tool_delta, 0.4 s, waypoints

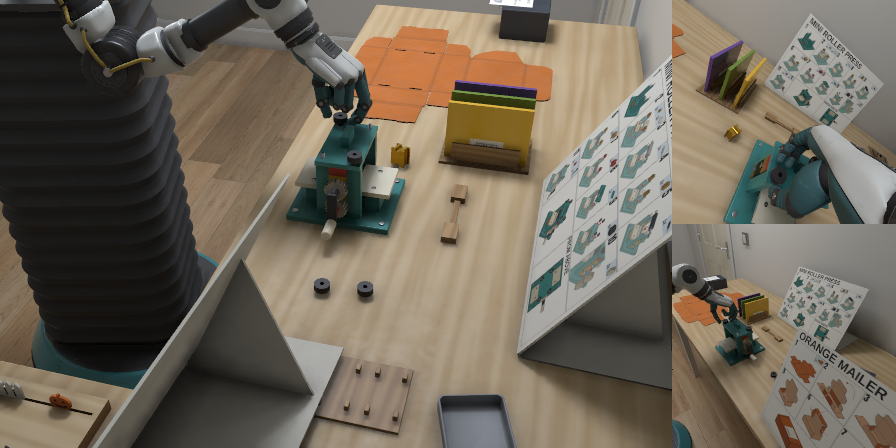R 0 581 1050, 0 100 1, 92 1 -39, 30, tips 15 24 124, 24 69 125, 6 70 126, -9 41 66, -22 40 59. Base. Camera 720, -1 61 79, 100 1 0

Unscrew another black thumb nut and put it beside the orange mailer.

R501500500499499595491t500504500i500496500m500494500r500500500l500500500 B500500500
